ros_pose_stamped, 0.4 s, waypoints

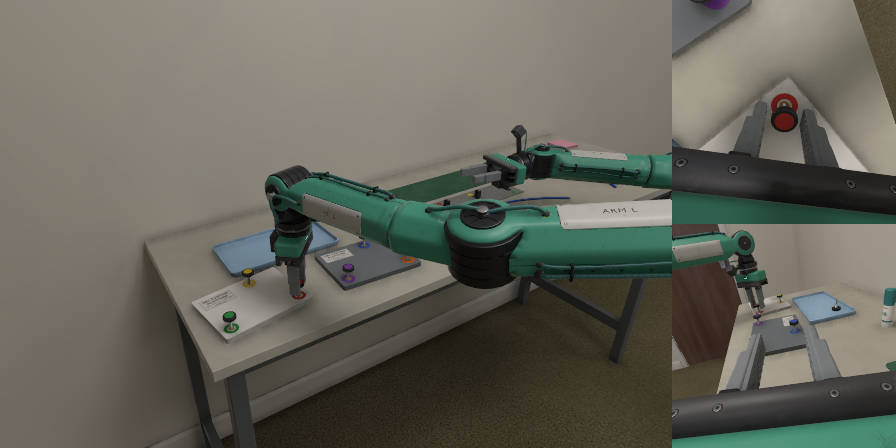R 735 156 147, 17 99 0, 99 -17 1, 40. L 697 661 42, 0 0 -100, -75 66 0, 34. Camera -41 1001 590, 77 -45 -46, -52 -85 -3
right_pose: {position: {x: 0.7350, y: 0.1558, z: 0.1471}, orientation: {x: -0.539, y: -0.459, z: -0.540, w: 0.455}}
right_gripper: {position: 0.0397}
left_pose: {position: {x: 0.6967, y: 0.6615, z: 0.0420}, orientation: {x: 0.411, y: -0.912, z: 0.001, w: 0.000}}
left_gripper: {position: 0.0337}

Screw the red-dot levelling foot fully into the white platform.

right_pose: {position: {x: 0.7355, y: 0.1565, z: 0.1472}, orientation: {x: -0.539, y: -0.459, z: -0.537, w: 0.459}}
left_pose: {position: {x: 0.6965, y: 0.6616, z: 0.0422}, orientation: {x: 0.766, y: -0.643, z: 0.001, w: 0.002}}
